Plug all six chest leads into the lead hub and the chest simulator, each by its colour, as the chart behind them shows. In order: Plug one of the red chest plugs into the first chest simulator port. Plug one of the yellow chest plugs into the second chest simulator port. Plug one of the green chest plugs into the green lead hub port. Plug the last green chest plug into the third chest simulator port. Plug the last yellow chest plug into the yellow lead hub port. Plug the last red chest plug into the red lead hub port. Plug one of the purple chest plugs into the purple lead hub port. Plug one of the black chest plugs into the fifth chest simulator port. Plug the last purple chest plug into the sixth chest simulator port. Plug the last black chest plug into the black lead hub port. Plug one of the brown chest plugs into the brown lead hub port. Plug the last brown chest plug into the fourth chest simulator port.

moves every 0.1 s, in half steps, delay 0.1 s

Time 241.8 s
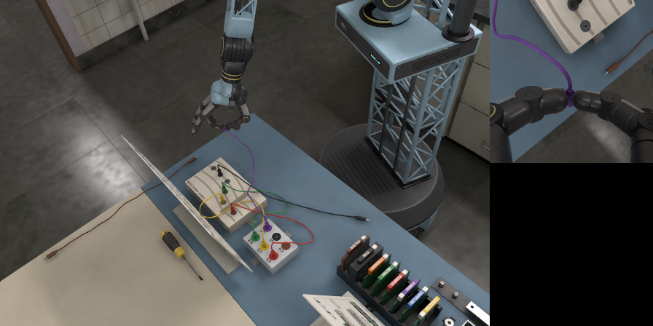C550 R451754502473593474404472500004t500484658i530594677m500512660r470594676e510586554

R480492463462510494500e484514499
R480494465461510492500
R482496467461512492500
R482500465461512492500
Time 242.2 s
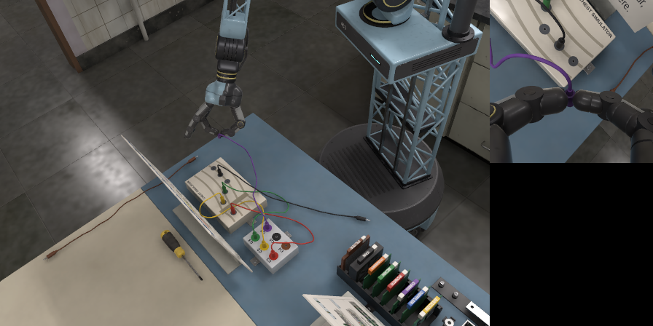C550 R447752494475584452403479514004t500484658i530594677m500512660r470594676e507588554

R482506463461510492500
R480512465463512490500
R480522467463512490500
R480534469465512492500
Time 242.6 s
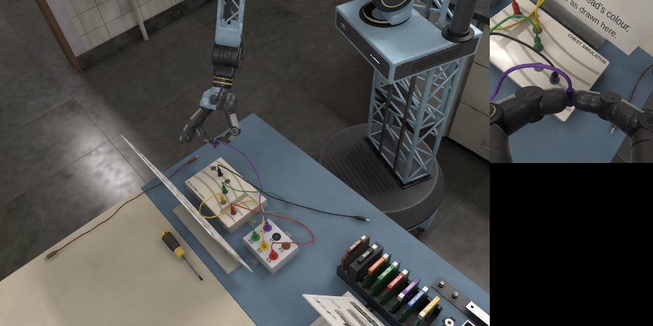C550 R443753485475570434404491527004t500484658i530594677m500512660r470594676e498596557

R478546475470510494500
R481552483474510494500
R487544489482506495500
R494524494
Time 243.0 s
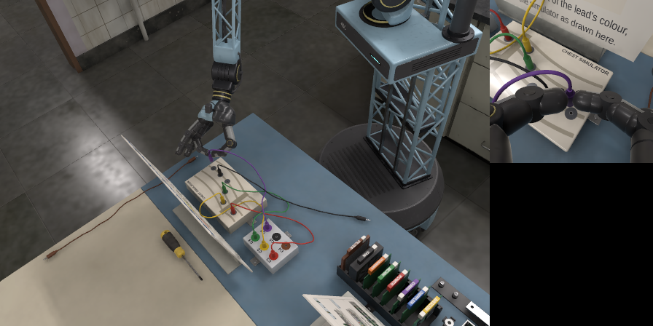C550 R439762480473557423406503535004t500484658i530594677m500512660r470594676e486611560

R500506498498502500500m500481489
Rt500509494i500498500m500487493r500499501
Rt500507496m500491496
Rt500506497i500499500m500489495r500499500
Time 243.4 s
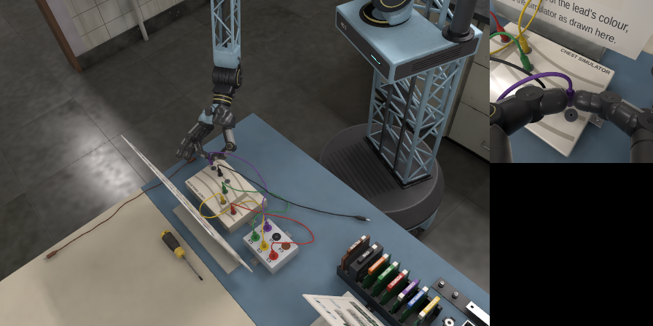C550 R439764480472556422407504536004t500484658i530592677m500512660r470594677e483615561

R500506504498500502500i500501500
R503514508t500507497i500502500m500489494r500501499e489516511
R503518510498500502500
R502514506
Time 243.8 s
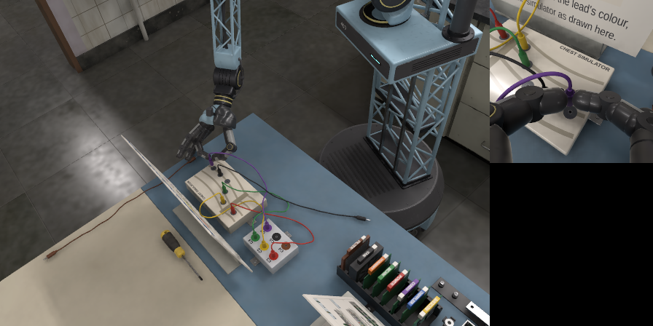C550 R439766481472554421407503536004t500484659i530594677m500511661r470593677e481618562

R502510502
R502510500
R500510500
R500510500
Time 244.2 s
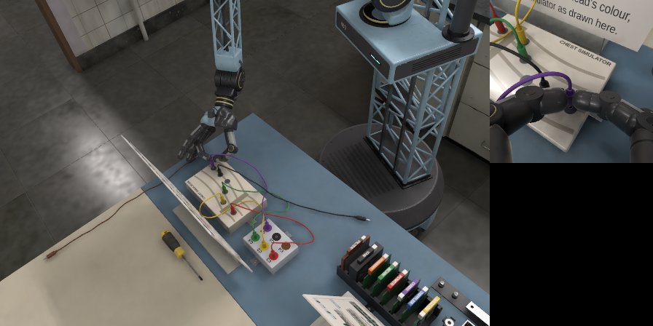C550 R439769482471554421407503536004t500484659i530594677m500511661r470594676e480620562

R500512500
R500512500t500508495m500488493r500501500
R500512500t500509495m500486492
Rt500511494m500484491
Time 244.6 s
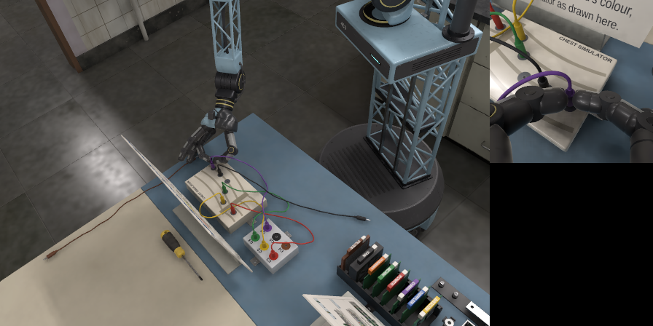C550 R439770481471554421407503535004t500484659i530594677m500511661r470595676e479621562

Rt500512493m500482489
Rt500513492m500480488
Rt500514491m500478486
Rt500513491i500502499m500480487r500502499
Rt500507495i500513493m500490493r500513493
Rt500498499i500523486m500502498r500524485
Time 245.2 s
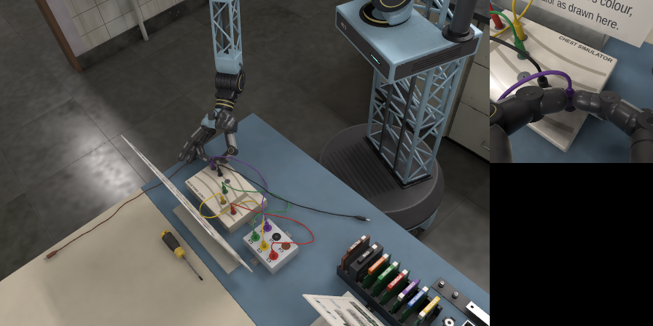C550 R439770482471554421407502536004t500484659i530595677m500511661r470595676e479621562

Rt500495500i500519488m500508500r500521486
Rt500494500i500516489m500509500r500515489
Ri500511491m500507501r500508494
Rm500502500r500505496
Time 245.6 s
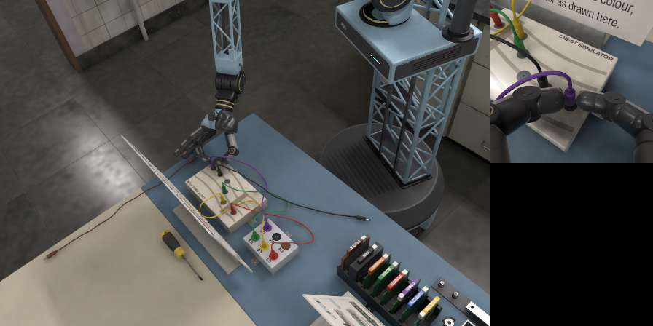C550 R439771482471554421407503536013t500481658i530618663m500517660r470618662e479622562

Rt500500499r500504497
R500500498502500500500i500505496
R500502494508500499500i500505496
R499502492512500499500
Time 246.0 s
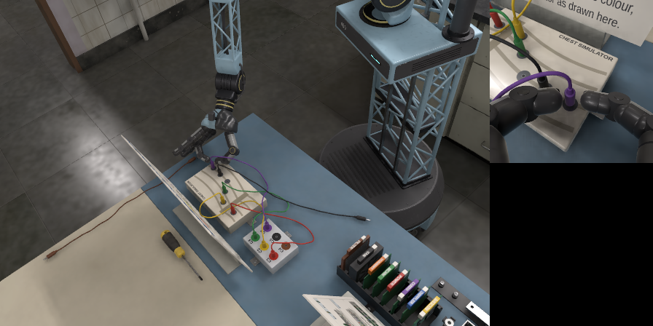C550 R439771481472555422407502536017t500479657i530621660m500519660r470625657e479621560

R497502492512500499500t500500501
R500502494510500499500
hold
hold
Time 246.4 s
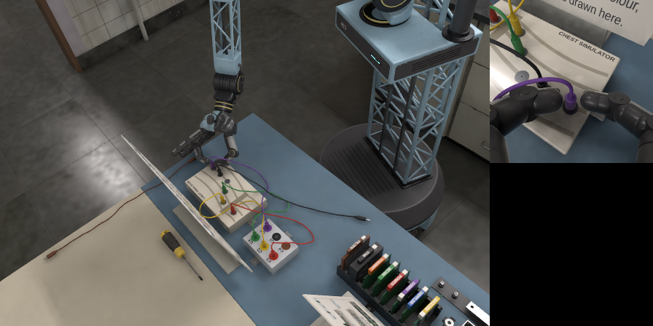C550 R439772480472561426406500535017t500479658i530625657m500519660r470625657e481619557

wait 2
R500500498t500501500m500499500
Rt500505500m500495500
R500500500
Rt500505500m500495500
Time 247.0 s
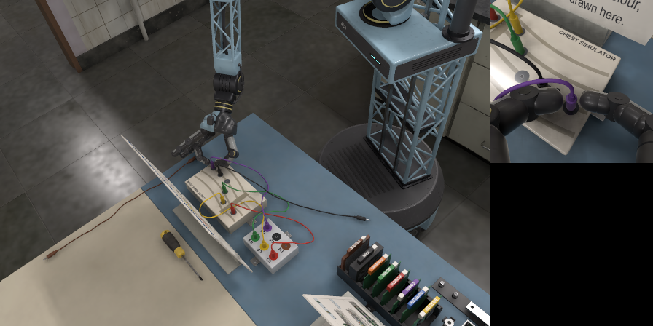C550 R439772480472561426407500536014t500480658i530625657m500518660r470625657e481618556

Rt500504500m500495500
Rt500503498i500498502m500493497r500497502
Rt500508494i500495505m500485491r500493506
Rt500513491i500492506m500478486r500493506
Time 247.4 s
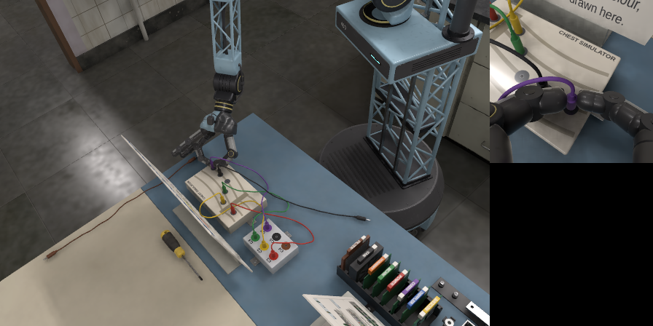C550 R439772480472561426407500536007t500484658i530624658m500514661r470623658e481618556

Ri500492507r500492506
Rt500512493i500492506m500480488r500492506
Ri500492506r500492506
Ri500492505r500492505
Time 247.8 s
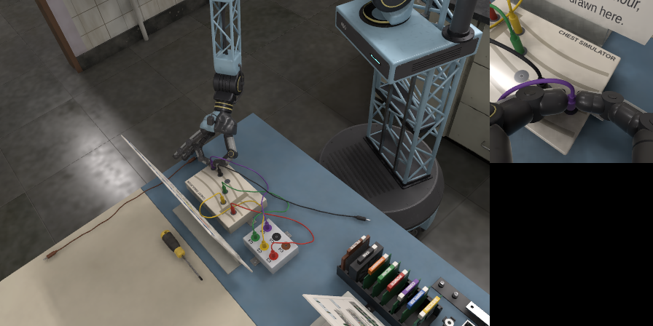C550 R439772480472561426407500536005t500485657i530614666m500513659r470613666e481618556

Ri500492505r500492505
Ri500492505r500492505
R500504500i500492505r500492505
R500510500r500493504
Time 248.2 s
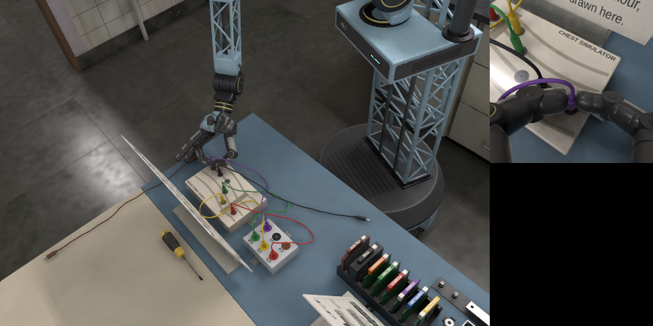C550 R439772480472561426407500536005t500485657i530604672m500513659r470604672e481619556

R500516502
R500518502
R502520500
R502522500r500498500
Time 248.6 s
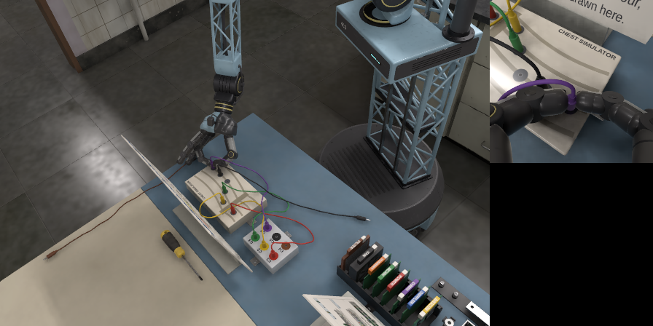C550 R439773480472561426407500536005t500485656i530600675m500513659r470598675e480620556

R500516500
Rr500498501
hold
hold
R500510502
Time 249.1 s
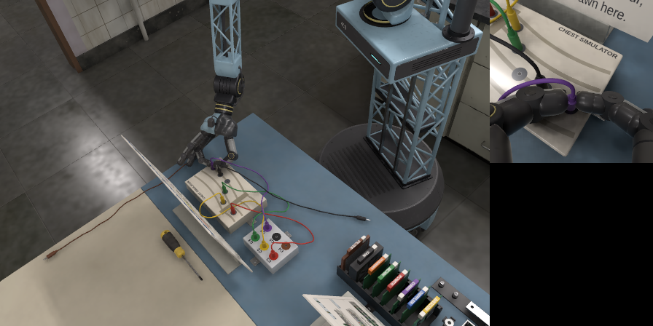C550 R439774480472561426407500536005t500485656i530600675m500513659r470596676e480620555

R500504502
R500500502
R500496502
hold
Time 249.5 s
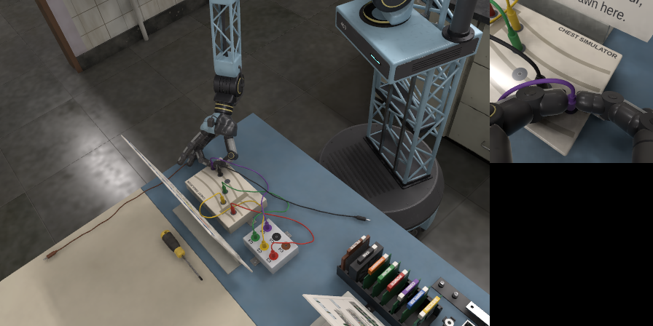C550 R439774480472562426407500536005t500485657i530600675m500513659r470596676e481620556

hold
Ri500500499r500499500
Rt500507496i500507496m500486492r500507496
Rt500500499i500518488m500497497r500520488
Rt500495501i500521485m500505500r500522486
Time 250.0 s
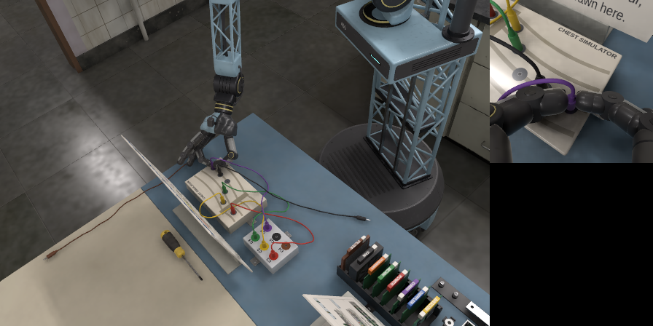C550 R439773480472561426407500536005t500485657i530601674m500513660r470596676e481620556

R502498500t500494501i500518487m500506501r500516489
R502498498t500495501m500505501r500512491
hold
Rt500499500m500501500r500505496
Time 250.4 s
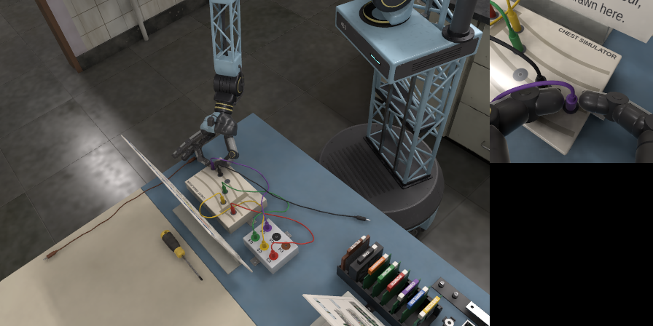C550 R439773480472561426407500536016t500480658i530623658m500519660r470619661e481619556

R502498502
R505492512
R510484523r500501499
R512480529
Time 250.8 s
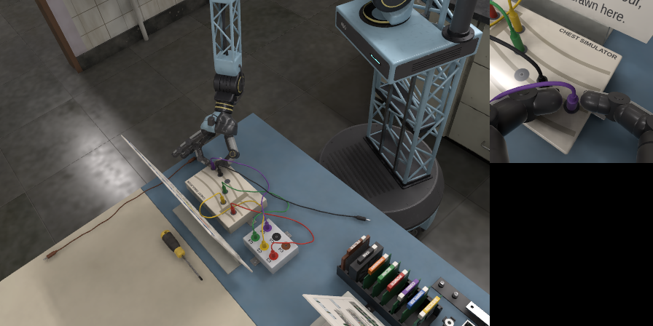C550 R440772481472561426407500536018t500478658i530624657m500520660r470624657e482617557

R510480527
R505488516
R500496506
hold
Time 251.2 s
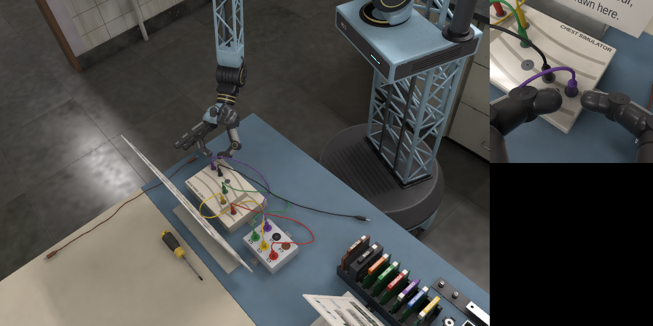C550 R441769486472561426407500536018t500478658i530624657m500520660r470625657e483614560

hold
R509484515501504490500
R518468529503510480500
R526458538502512474500e533448548
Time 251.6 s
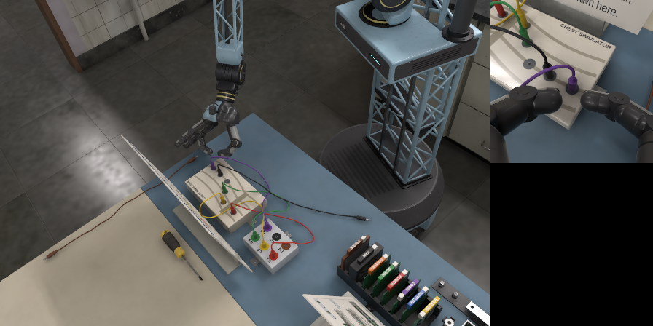C550 R442767488473563427408504538018t500478658i530624657m500520660r470625657e484613561

R533458540504514468500m500499500
R536462530504514466500
R539466520504512466500
R541476509506512466500
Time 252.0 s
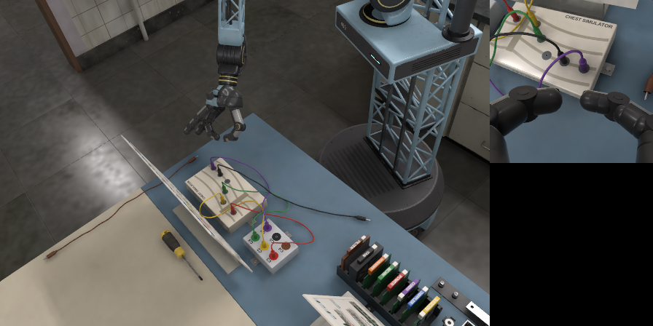C550 R450758495481570431416524548017t500478658i530624657m500519660r470625657e492602570

R540482501508512465500
R542486493508512465500
R543490485508510465500
R545494479510510465500
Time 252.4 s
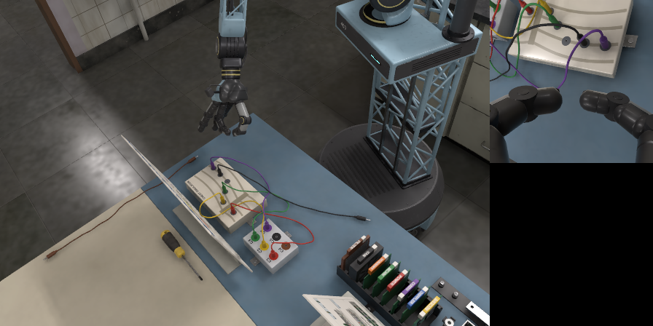C550 R459754495493577436429541557017t500478658i530624657m500519660r470625657e498595571

R548498473514510465500
R550502467516510465500
R552504463516510465500
R554506463516508467500
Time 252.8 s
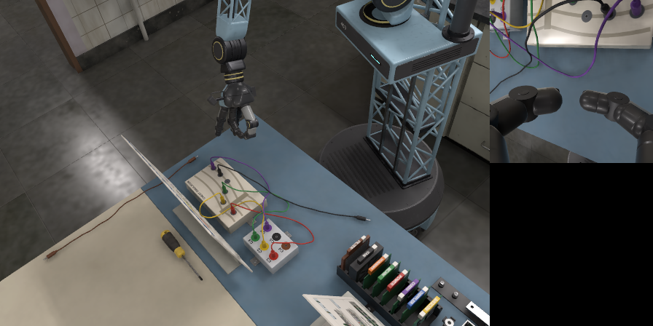C550 R469754489508582444446551567017t500478658i530624657m500519660r470625657e503592558

R553508459518508469500
R555508456520508469500
R557508454522508469500
R557506454524510470500
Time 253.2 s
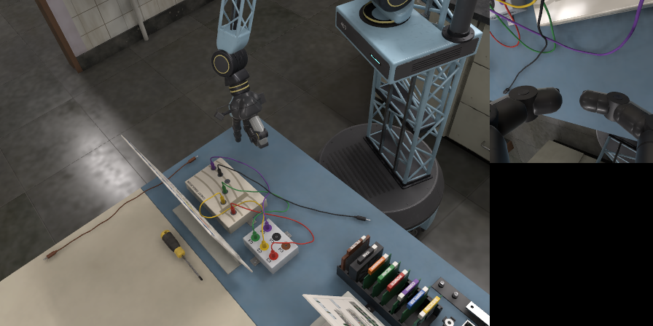C550 R481756481524585454464552577017t500478658i530624657m500519660r470625657e507592541

R559508454524510472500
R559508454524510472500
R561508454526510474500
R563508450529510476500
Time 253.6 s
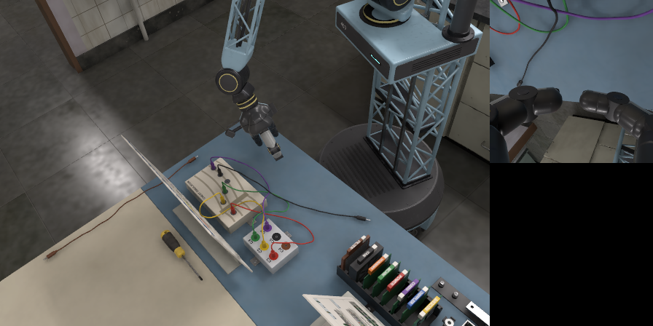C550 R494757472539586467481543588017t500478658i530624657m500519660r470625657e513594524

R567508448529512478500
R569508446529514480500
R571508445529516482500
R577510443529516486500e549520427
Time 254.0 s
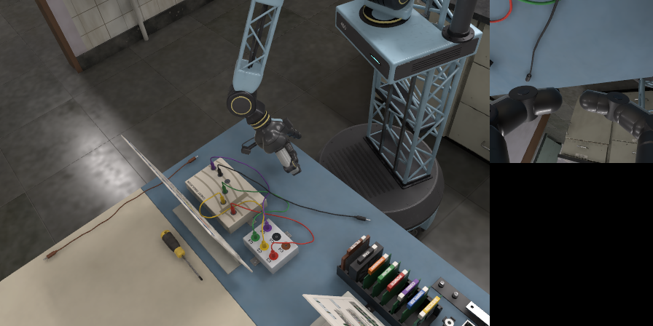C550 R509759461550585481496524597017t500478658i530624657m500519660r470625657e520598508

R578510439529518488500e554520430
R582514437527522490500e552522437
R582518437526524492500e550522443
R584526437522524493500e545524447
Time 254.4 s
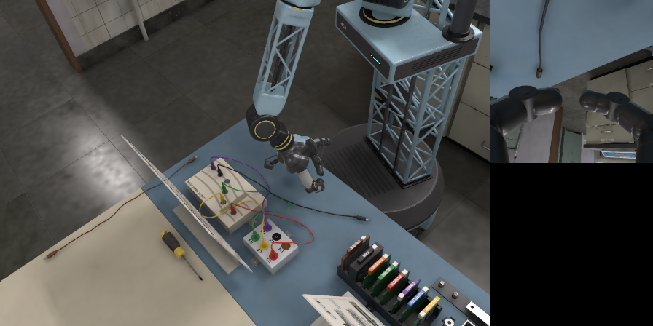C550 R526762448554583491512503599017t500478658i530624657m500519660r470625657e531603493

R584534437518524495500e539528449
R575544443512524497500e529530456
R565550452508522497500e520534461
R550550463504518498500
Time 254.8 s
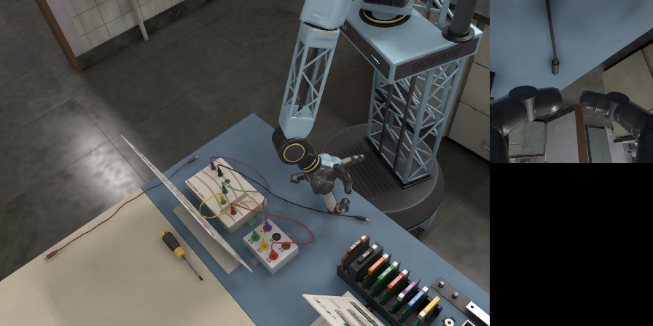C550 R545771434556582492531488594017t500478658i530624657m500519660r470625657e541611480

R536542472502512498500
R519526485500508500500
R508508494
hold
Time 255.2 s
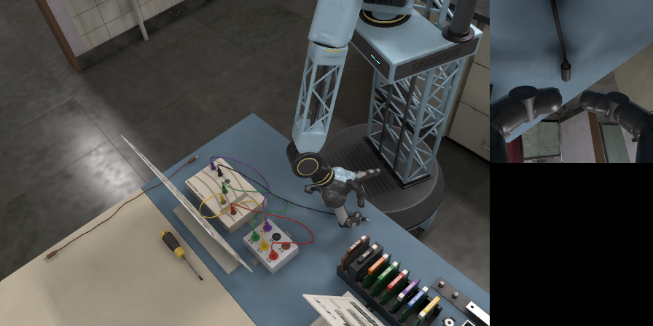C550 R550777430556582489537487592017t500478658i530624657m500519660r470625657e542615476

hold
R496522500500498500500
R496540498500496500500
R498542496
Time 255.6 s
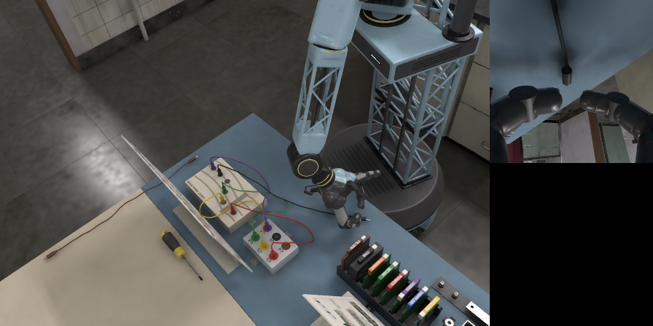C550 R550780430556582490536487592017t500478658i530624657m500519660r470625657e541616476

R500528498
R502514502
R500504500
hold
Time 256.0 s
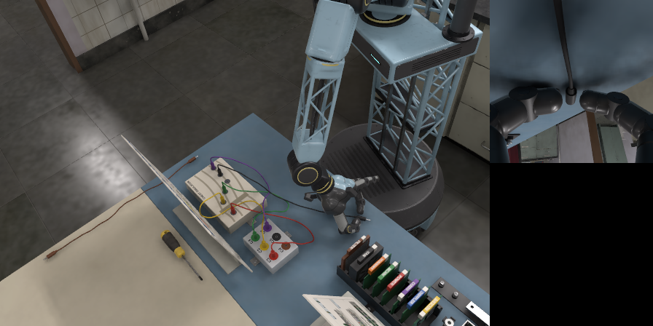C550 R550785429556582490536487593016t500479657i530624657m500519660r470625657e539622473

R500502500500500500500
Rt500501501m500498500
Rt500504501m500495500
Rm500495500
Rt500504501m500495500
Rt500503501m500495500
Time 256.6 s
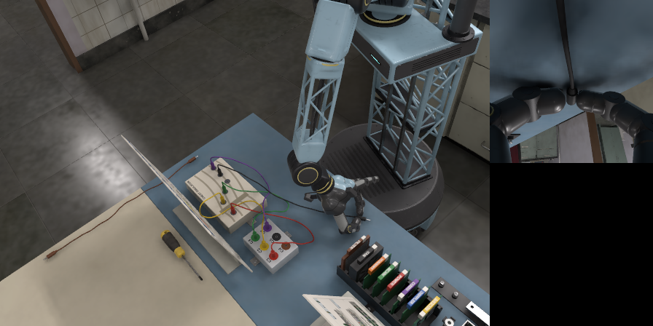C550 R550785429556582490535488593007t500483657i530624657m500514660r470625657e539622473

Rt500503500m500498500
Rt500504500m500501500
Rt500503498i500498502m500493496r500497502
Rt500507495i500493506m500484491r500493506
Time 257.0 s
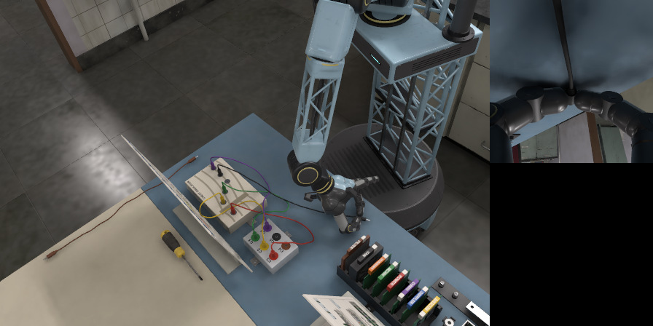C550 R550785429556582490535488593004t500485658i530624657m500513661r470624657e539622473

Rt500510493m500478486r500492506
Ri500492506r500492506
Rt500512493i500492506r500492506
Ri500492506r500492505
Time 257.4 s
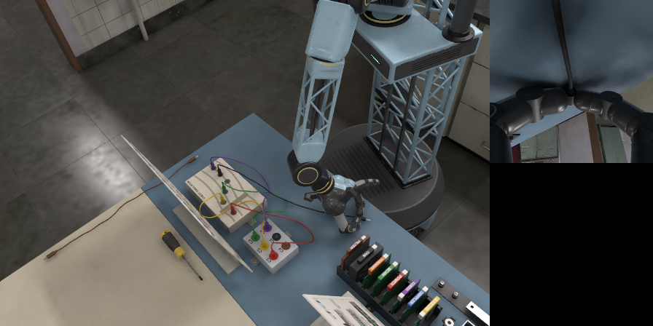C550 R550785429556582490535488593004t500485658i530615665m500512660r470614665e539622473

Ri500492505r500492505
Ri500492505r500492505
R500496502i500492505r500493504
R498472500495498508500i500492505r500493504
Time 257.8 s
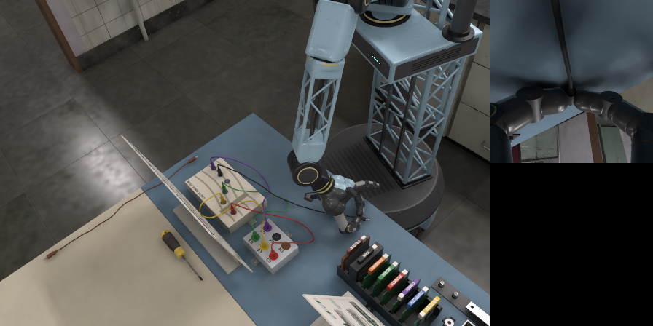C550 R550785429556582490535488593004t500485658i530606671m500512660r470606670e539622473

R494446498489496517500t500510493i500493504m500480488r500493504
R488434499488494525500t500509494i500496502m500483490r500494503
R482440497486494531500t500506497i500497501m500488494r500493504
R478448493484496533500
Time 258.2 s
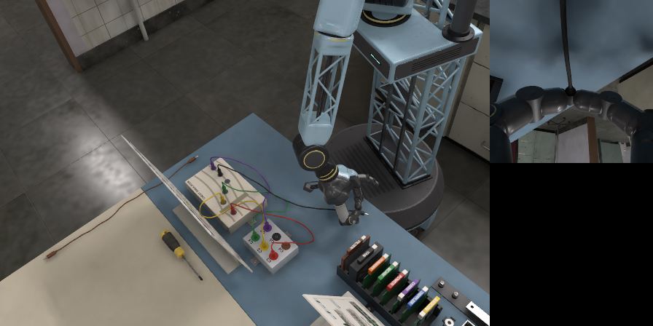C550 R547775428544588485533500594004t500484658i530599675m500512660r470598675e544611478

R476450494484496535500t500507495i500498501m500486492r500497501
R474454494484496535500t500509495i500497501m500485491
R471458492484498535500t500510493m500483489r500501500
R468464494486500537500t500511493m500481488
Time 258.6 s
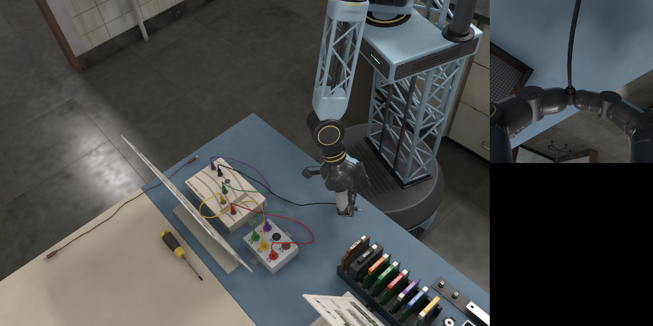C550 R540764426519594473527522594004t500484658i530595676m500512661r470594676e552594490

R467466492488500537500t500512492m500479486
R467472490490500537500
R461476492492502537500
R457478493492502539500
